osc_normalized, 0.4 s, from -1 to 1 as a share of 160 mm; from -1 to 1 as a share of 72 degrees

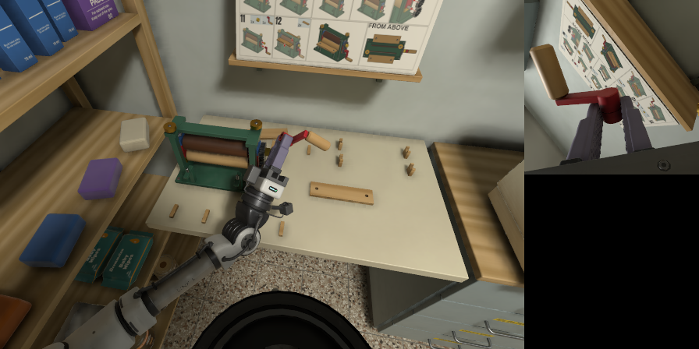R 665 44 223, 80 -27 54, 60 44 -67, 21. Base. Head 10 50. Camera 246 14 604, 64 12 -76, 18 -98 0

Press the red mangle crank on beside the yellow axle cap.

[0.113, -0.002, -0.295, -0.135, 0.188, 0.033, 1.00, 0.000, 0.000, 0.000, 0.000, 0.000]
